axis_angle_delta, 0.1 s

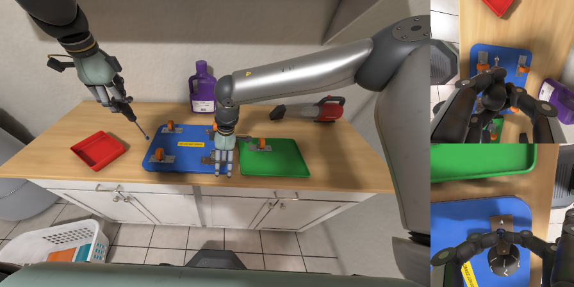R 507 -17 58, 0 0 -100, -100 2 0, 4, tips 0 -13 129, 23 91 138, 0 8 131, -23 87 141. L 518 305 308, 25 5 -97, 97 6 25, 24, tips 0 10 144, 23 -3 147, 0 -31 146, -23 10 141. Base. Camera 135 4 541, 68 2 -74, 4 -100 0

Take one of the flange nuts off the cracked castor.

right position: -0.1 1.0 2.8; rotation: -0.81 0.55 -0.21 0.1; gripper: 0.0; thumb: 0.0 0.4 -0.2; index: 0.0 0.0 0.0; middle: 0.0 -0.5 -0.2; ring: 0.0 0.0 0.0
left position: -0.1 0.0 0.1; rotation: 0.02 -1.00 -0.01 0.1; gripper: 0.9; thumb: 0.0 -1.4 -0.6; index: 0.0 0.0 0.0; middle: 0.0 2.4 -0.8; ring: 0.0 0.0 0.0
base: 0.0 0.0 0.0
